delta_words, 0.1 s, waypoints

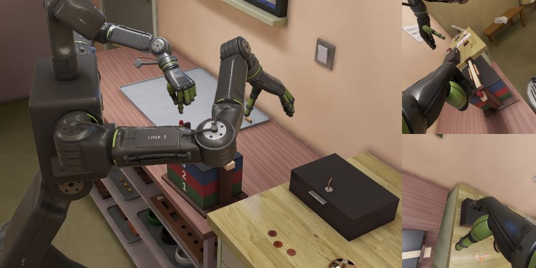R 191 742 1295, 0 100 0, 98 0 19, 96, tips 15 -12 123, 21 106 124, 4 106 125, -13 107 122, -28 104 102. L -62 866 1514, 15 96 -23, -52 27 81, 0, tips 21 -44 80, 17 -47 124, 6 -44 74, -10 -40 66, -22 -39 60. Base. Camera 1108, 0 54 84, 100 0 0

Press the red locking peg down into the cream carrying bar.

R right 0 tipaway 0t500500500 L up 2t500500500i500499501m500500500r500500500l501500501 B500500500
